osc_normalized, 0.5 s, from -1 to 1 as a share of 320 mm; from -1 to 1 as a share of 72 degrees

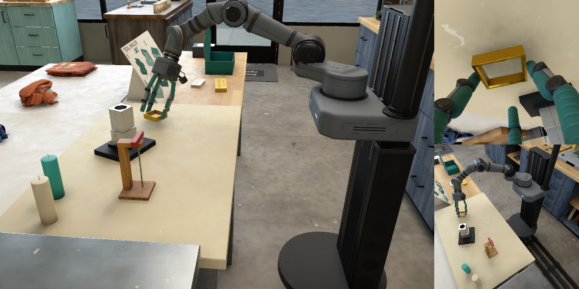R 727 -68 49, 30 44 -85, -95 13 -27, 77. Base. Camera 374 1202 566, 8 -89 -45, -100 -8 0

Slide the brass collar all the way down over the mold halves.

[0.058, 0.194, 0.307, 0.005, 0.002, -0.329, -0.08, 0.000, 0.000, 0.000]
